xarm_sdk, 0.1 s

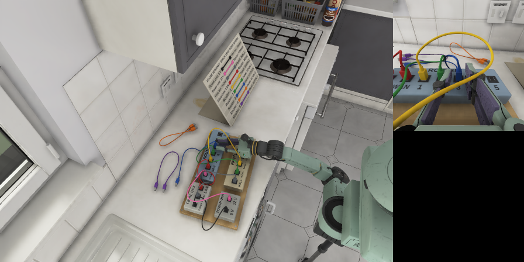R 723 -251 79, 97 1 -25, 1 -100 1, 26. Base. Camera 506 505 1197, 25 -56 -79, -94 -33 -6
arm.set_servo_cartesian([722.7, -250.6, 79.3, 177.0, -75.7, 3.7])
arm.set_gripper_position(184)
base.move(0.0, 0.0, 0.0)

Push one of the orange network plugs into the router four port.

arm.set_servo_cartesian([693.4, -260.4, 86.0, 177.0, -75.6, 3.6])
base.move(0.0, -0.1, 0.0)
